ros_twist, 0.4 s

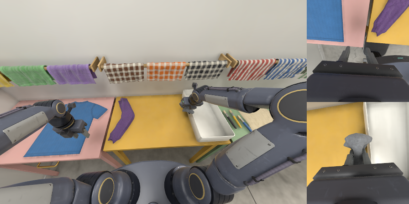R 480 -256 148, 41 -1 -91, -4 -100 0, 23. L 290 360 172, -1 1 -100, 0 -100 -1, 48. Base. Head -3 49. Camera 50 -4 691, 66 -3 -75, -5 -100 0

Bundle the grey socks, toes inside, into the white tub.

right_twist: {linear: {x: 0.055, y: -0.124, z: 0.002}, angular: {x: 0.00, y: 0.01, z: 0.02}}
right_gripper: {position: 0.020}
left_twist: {linear: {x: 0.000, y: 0.000, z: 0.000}, angular: {x: 0.00, y: 0.00, z: 0.00}}
left_gripper: {position: 0.048}
cmd_vel: {linear: {x: 0.000, y: 0.000}, angular: {z: 0.000}}
head: {pan: 0.00, tilt: 0.00}
